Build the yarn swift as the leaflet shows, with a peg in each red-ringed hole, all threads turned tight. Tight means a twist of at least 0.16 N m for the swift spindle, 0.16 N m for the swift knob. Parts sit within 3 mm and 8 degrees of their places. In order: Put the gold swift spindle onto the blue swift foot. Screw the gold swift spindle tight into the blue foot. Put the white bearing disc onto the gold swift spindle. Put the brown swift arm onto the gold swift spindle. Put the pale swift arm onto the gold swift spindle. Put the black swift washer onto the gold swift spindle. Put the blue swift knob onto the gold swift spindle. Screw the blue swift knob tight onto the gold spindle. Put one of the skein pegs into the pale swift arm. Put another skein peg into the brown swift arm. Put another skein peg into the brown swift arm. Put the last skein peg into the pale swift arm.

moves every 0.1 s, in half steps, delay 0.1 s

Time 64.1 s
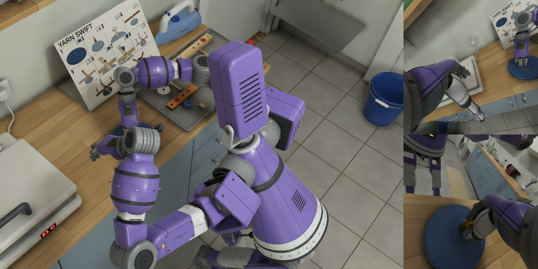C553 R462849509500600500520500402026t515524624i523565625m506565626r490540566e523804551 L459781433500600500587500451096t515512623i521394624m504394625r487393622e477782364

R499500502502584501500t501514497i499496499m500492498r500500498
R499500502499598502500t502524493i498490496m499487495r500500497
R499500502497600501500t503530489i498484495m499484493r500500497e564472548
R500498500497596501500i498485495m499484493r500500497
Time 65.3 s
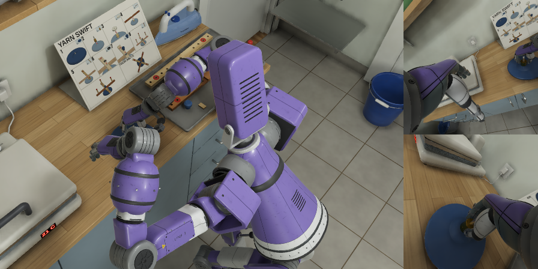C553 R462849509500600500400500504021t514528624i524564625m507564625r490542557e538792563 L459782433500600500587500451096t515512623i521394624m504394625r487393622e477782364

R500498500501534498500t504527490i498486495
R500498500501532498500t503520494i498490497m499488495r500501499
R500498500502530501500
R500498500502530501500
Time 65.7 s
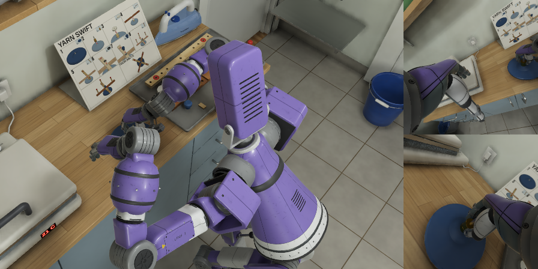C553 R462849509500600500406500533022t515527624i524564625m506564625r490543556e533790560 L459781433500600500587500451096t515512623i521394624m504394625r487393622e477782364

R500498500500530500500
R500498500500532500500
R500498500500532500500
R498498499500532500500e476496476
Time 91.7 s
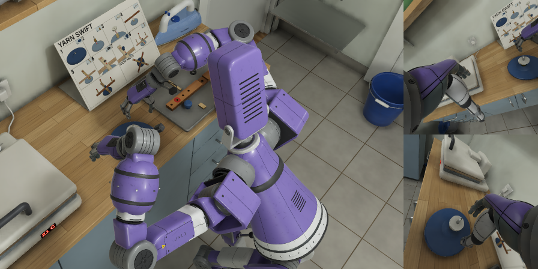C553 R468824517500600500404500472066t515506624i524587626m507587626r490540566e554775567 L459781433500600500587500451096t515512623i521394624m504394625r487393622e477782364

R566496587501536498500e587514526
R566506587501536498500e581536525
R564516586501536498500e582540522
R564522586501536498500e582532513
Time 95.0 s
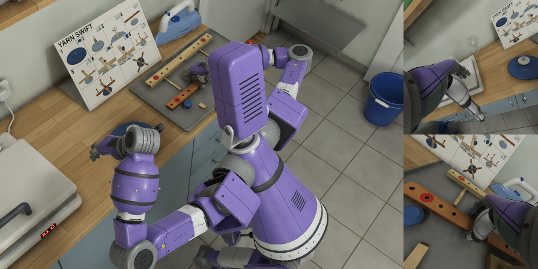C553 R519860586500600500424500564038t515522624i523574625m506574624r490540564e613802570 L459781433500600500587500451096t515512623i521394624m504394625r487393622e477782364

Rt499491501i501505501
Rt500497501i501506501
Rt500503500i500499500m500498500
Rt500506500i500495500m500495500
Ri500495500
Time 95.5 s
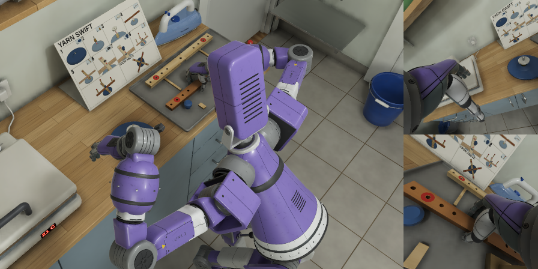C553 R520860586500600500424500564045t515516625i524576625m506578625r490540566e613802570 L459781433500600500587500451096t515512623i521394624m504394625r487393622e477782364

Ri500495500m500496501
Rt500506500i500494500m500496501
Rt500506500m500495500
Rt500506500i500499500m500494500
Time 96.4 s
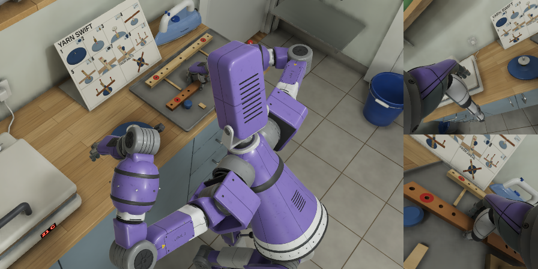C553 R519860586500600500423500564032t515522625i524569626m507570626r490540566e613802570 L459781433500600500587500451096t515512623i521394624m504394625r487393622e477782364

Rt504539484i498479493m499481492r500500497
hold
Rr500500497
hold
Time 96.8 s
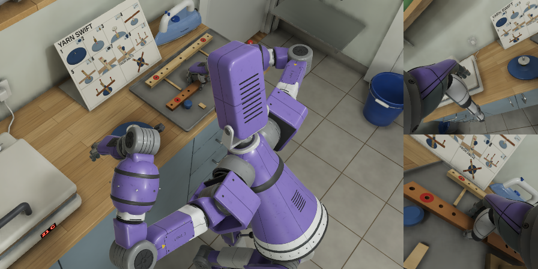C553 R519860586500600500424500564029t515524624i524569625m506569625r490540561e613802570 L459781433500600500587500451096t515512623i521394624m504394625r487393622e477782364

Rr500501497
hold
hold
R500478500r500501498
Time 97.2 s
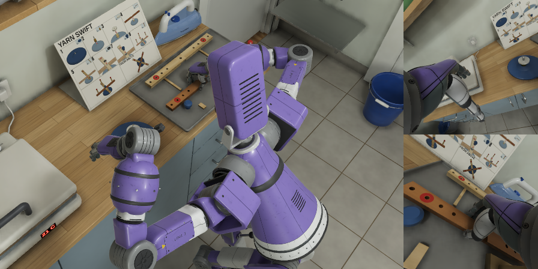C553 R519860586500600500424500565029t515524624i524569625m506569625r490541558e613802570 L459781433500600500587500451096t515512623i521394624m504394625r487393622e477782364

R500452500
R495418496
R492398488
R486388478
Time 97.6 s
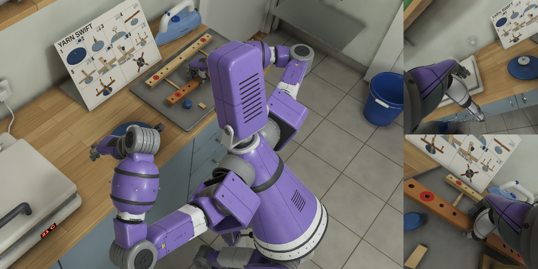C553 R520854586500600500424500565029t515524624i524568625m506569626r490542556e614801570 L459781433500600500587500451096t515512623i521394624m504394625r487393622e477782364

R479390469
R470396456e454464514
R462406443e442452516
R452416430e426452517
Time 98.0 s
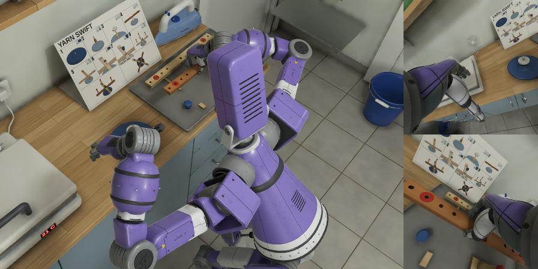C553 R515829579500600500424500564029t515524624i524568625m506569625r490542556e608796572 L459781433500600500587500451096t515512623i521394624m504394625r487393622e477782364

R449432424e420450512
R442446415
R439454411
R439468407500492500500
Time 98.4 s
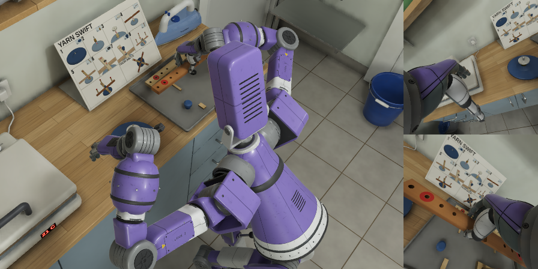C553 R505814563500600500424500565029t515524624i525568625m506569625r490542556e592785575 L459782433500600500587500451096t515512623i521394624m504394625r487393622e477782364

R438476404500484500500
R439486407501478498500e415462484
R437490406501472498500e418464478
R440494409503464499500e427474478
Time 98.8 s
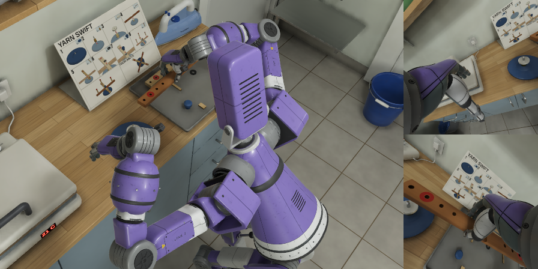C553 R492809544501600501418500557029t515524624i525568625m506569625r490542556e572776573 L459781433500600500587500451096t515512623i521394624m504394625r487393622e477782364

R443496413503460499500e429484477
R446500416502460501500e436488476
R444504415502460501500
R445514414503460499500
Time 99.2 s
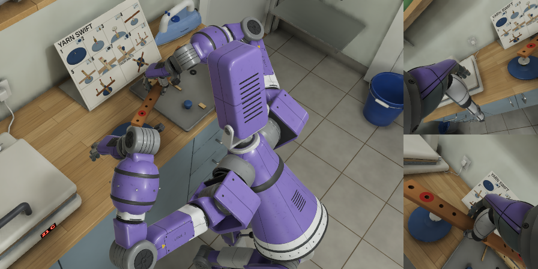C553 R480808525501600503406500533029t515524624i525568625m506569625r490542556e557771567 L459781433500600500587500451096t515512623i521394624m504394625r487393622e477782364

R445522414502460501500
R446538416502460501500e432514467
R451552428502464501500e439522470
R465568447502472501500e455530482
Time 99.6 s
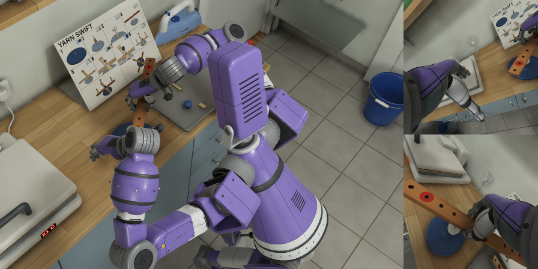C553 R468813507501600505400501505029t514524624i525568625m506569625r490542556e542773561 L459781433500600500587500451096t515512623i521394624m504394625r487393622e477782364

R479576469501482503500
R492564490
R499544497
R500522500500500500500
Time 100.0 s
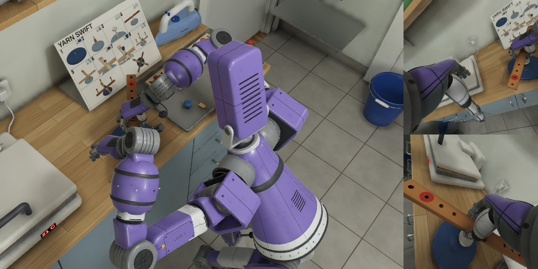C553 R463826499500600506400500490029t514524624i525568625m506569626r490542556e535780558 L459782433500600500587500451096t515512623i521394624m504394625r487393622e477782364

R500508500
hold
Rt506538484i496479493r500501500
hold
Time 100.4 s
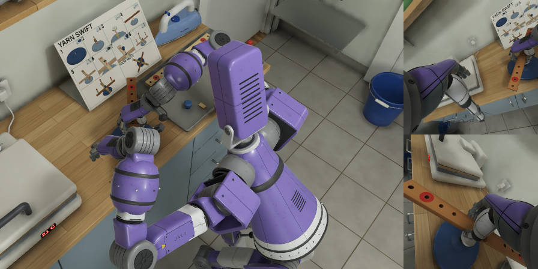C553 R463830499500600506400500490029t514524624i525568625m506569625r490542556e534781558 L459781433500600500587500451096t515512623i521394624m504394625r487393622e477782364

hold
hold
hold
hold
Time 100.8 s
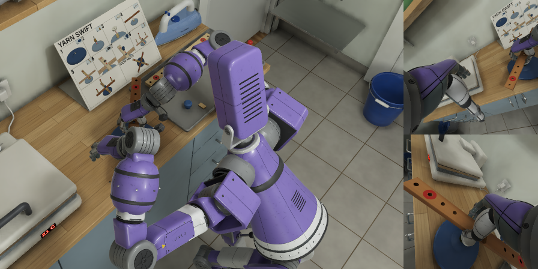C553 R463830499500600506400500490029t516524625i522569625m505568625r490543556e535781558 L459781433500600500587500451096t515512623i521394624m504394625r487393622e477782364

R500502500t503538484i499478493
R500506500
R500510500
R500510500
R500512500
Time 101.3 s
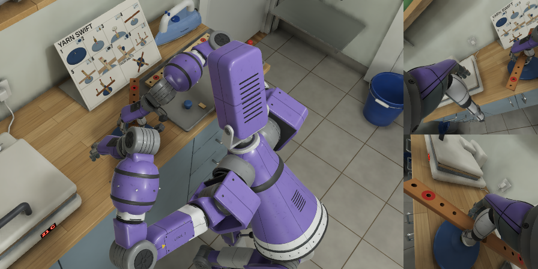C553 R463832499500600506400500490029t516524625i524569625m506569625r490543556e534782559 L459781433500600500587500451096t515512623i521394624m504394625r487393622e477782364

R500510500t502538484
R500510500
R500510500
R500512500
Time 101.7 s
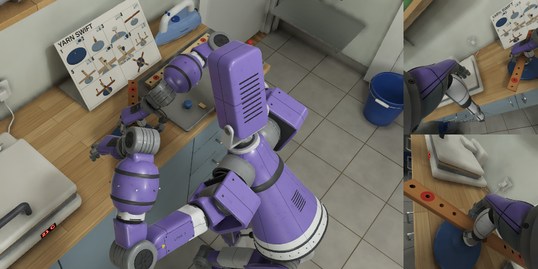C553 R462834499500600506400500490029t515524624i524568625m506569625r490543556e534783559 L459781433500600500587500451096t515512623i521394624m504394625r487393622e477782364

R500512500
R500510500
R500510500
R500510500
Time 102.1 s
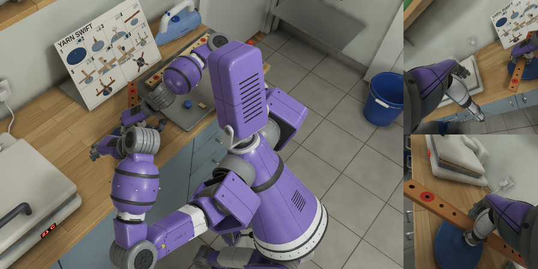C553 R462836499500600506400500490029t514524624i524568625m506569625r490543556e534785559 L459781433500600500587500451096t515512623i521394624m504394625r487393622e477782364

R502510501
R500510500
R500510500
R500510500
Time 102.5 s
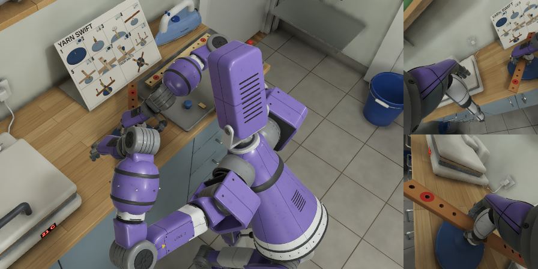C553 R462839499500600506400500490029t514524624i524568625m506569625r490543556e534786559 L459781433500600500587500451096t515512623i521394624m504394625r487393622e477782364

R500510500
R500510500e500498500
R500508500
R500504500
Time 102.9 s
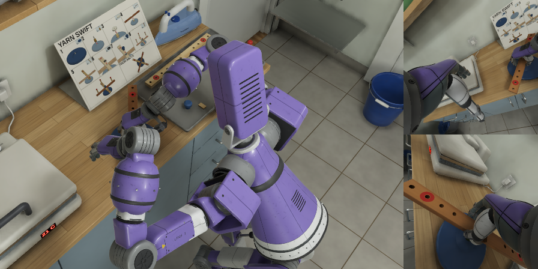C553 R462841499500600505400500490029t514524624i524568625m506569625r490543556e533787559 L459781433500600500587500451096t515512623i521394624m504394625r487393622e477782364

hold
R500500500
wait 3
Rt502520494i498489497m500490496
Rt501500500i500499500m500499500
Rt500499500i500501500m500501500
Rt500499500i500502500m500502500
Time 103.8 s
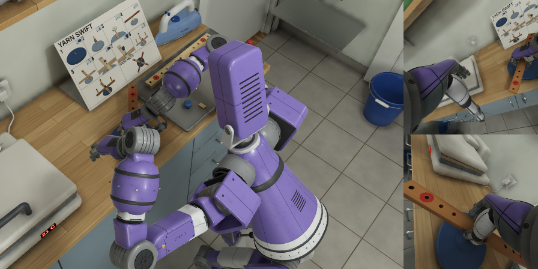C553 R462841499500600506400500490032t515521625i524569626m506569626r490543556e533787559 L459781433500600500587500451096t515512623i521394624m504394625r487393622e478782364

Rt500499500i500502500m500502500
Rt500499500i500503500m500503500
Rt500493500i500508500m500507500r500498504
Rt500492500i500508500m500508500r500499505
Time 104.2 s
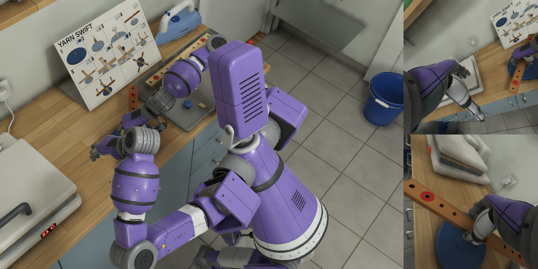C553 R463841499500600506400500490037t514520625i524572626m506573626r490543556e533787559 L459781433500600500587500451096t515512623i521394624m504394625r487393622e478782364

Rt501495500r500499505
Rr500499505
Rr500499505
Rr500499504
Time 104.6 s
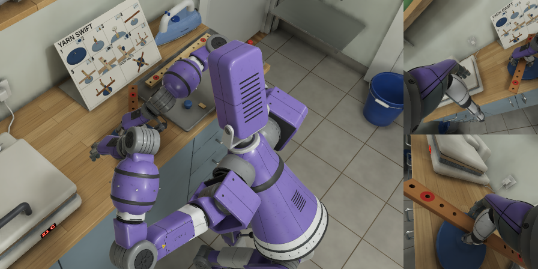C553 R463841499500600506400500490051t515514625i524579626m506580626r490541562e533787559 L459781433500600500587500451096t515512623i521394624m504394625r487393622e478782364

hold
hold
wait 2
R500480500 Le494506508
R503456503
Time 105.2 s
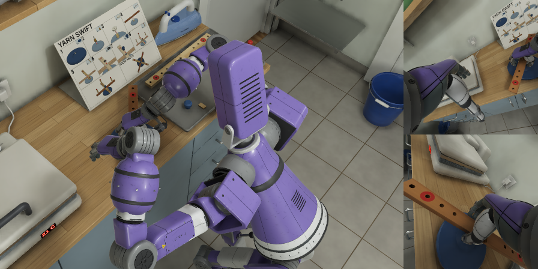C553 R462841499500600506400500490051t515514625i524579626m506580626r490540566e533787559 L459781433500600500587500451096t515512623i521394624m504394625r487393622e478782364

R508438521500504500500
R513428543500508500500
R524444572498512499500
R531464591498516499500e571492541
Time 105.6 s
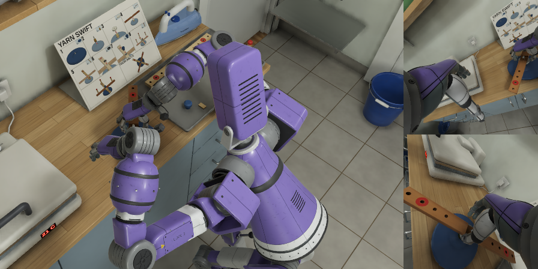C553 R464830504500600506400500493051t515514625i524579626m506580626r490540566e538783561 L459781433500600500587500451096t515512623i521394624m504394625r487393622e477783365

R534484599500518500500e576500541
R536494604500518500500e579506538
R536502604498518499500
R536508604498518499500
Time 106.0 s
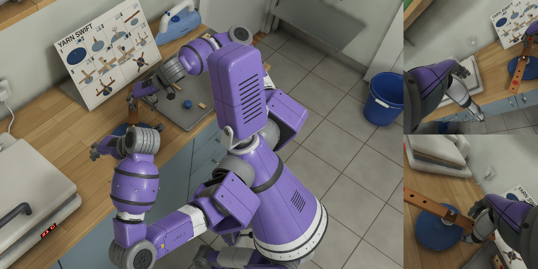C553 R471825524500600505400500505051t515514625i524579626m506580626r490540566e553782569 L459781433500600500587500451096t515512623i521394624m504394625r487393622e477783364

R536510606500518500500
R536510604500518500500
R535510602500518500500e569514513
R536510604498518499500
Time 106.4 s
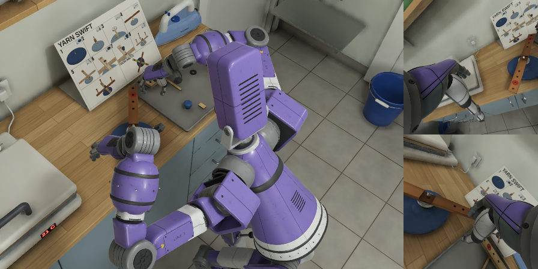C553 R478827545500600504402500518051t515514625i524579626m506580626r490540566e569788575 L459781433500600500587500451096t515512623i521394624m504394625r487393622e477783365

R536510606498518499500
R536510604500518500500
R535510603500516500500
R535508603500516500500
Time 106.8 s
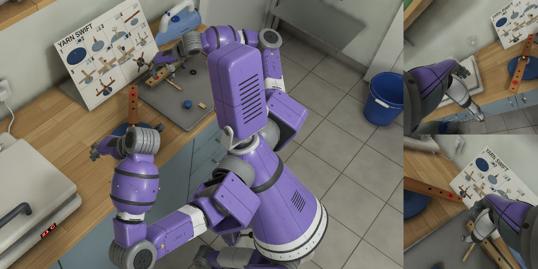C553 R486829568501600502405500531051t515514625i524579626m506580626r490540566e582791577 L459781433500600500587500451096t515512623i521394624m504394625r487393622e477783364

R535510602500518500500e534506498
R536510604500520500500
R536508604500518500500
R536510604500518500500
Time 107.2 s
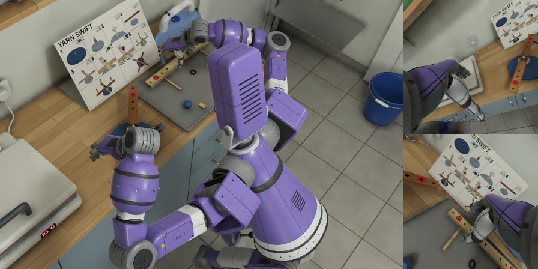C553 R493831589501600501409500542051t515514625i524579626m506580626r490540566e589793576 L459781433500600500587500451096t515512623i521394624m504394625r487393622e477783364

R536512604499518502500
R535512603499518502500
R535520602500518500500
R532530594500516500500e496502500 Le499500502
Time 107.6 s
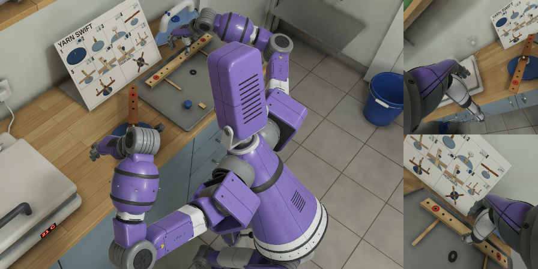C553 R501833611500600500416500554051t515514625i524579626m506580626r490540566e592796576 L459781433500600500587500451096t515512623i521394624m504394625r487393622e477783364

R528546579502514501500
R519556555502510501500
R509556528
R502546510502502501500
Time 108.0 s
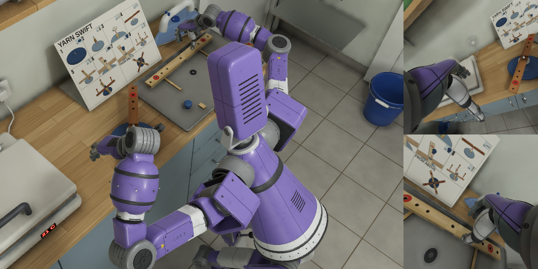C553 R506840626500600500421500561051t515514625i524579626m506580626r490540566e591797576 L459781433500600500587500451096t515512623i521394624m504394625r487393622e477783365

R500526500
hold
hold
hold
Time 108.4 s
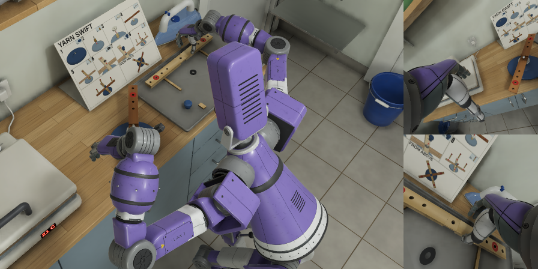C553 R507848629500600500422500562051t515514625i524579626m506580626r490540566e591799577 L459781433500600500587500451096t515512623i521394624m504394625r487393622e477783365

hold
R497512501t500501500i500499500m500499500
R497526501t500510499i500495500m500495499r500500499
R499538502t500502500i500498500m500497500r501500500
R500542500t500507499i500496499m500496499r500500499
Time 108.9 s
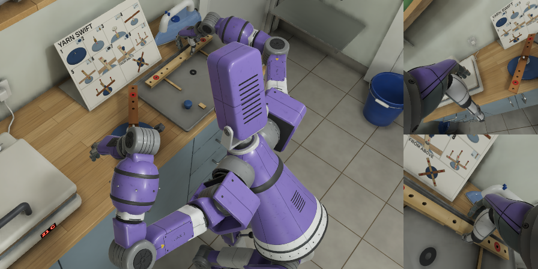C553 R507852629500600500422500562043t515519624i524576626m506577625r490540566e591800577 L459781433500600500587500451096t515512623i521394624m504394625r487393622e477783365

R500536500t500499500i500499500m500499500r500500501
R500528500t500499500
R500514500i500501500
hold
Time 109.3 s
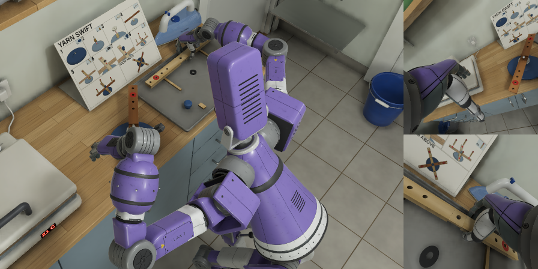C553 R507858629500600500422500562041t515519624i524575626m506575625r490540566e590802577 L459781433500600500587500451096t515512623i521394624m504394625r487393622e477783365

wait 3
Rt500505500i500496500m500495500
hold
Ri500496500m500495500
Rt500501500i500496500m500495500
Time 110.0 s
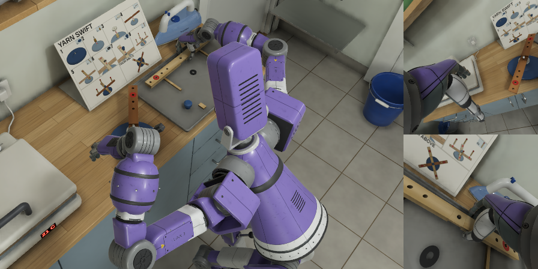C553 R507859629500600500422500562036t515522624i524573625m506572625r490540566e590802577 L459781433500600500587500451096t515512623i521394624m504394625r487393622e477783365

Rt500499500i500496500m501500500
Ri500495500m500501500
Rt500508499i500498500m500496499r500500499
Rt502523494i499492498m499488496r500500497
Rt503536487i498485495m499483493
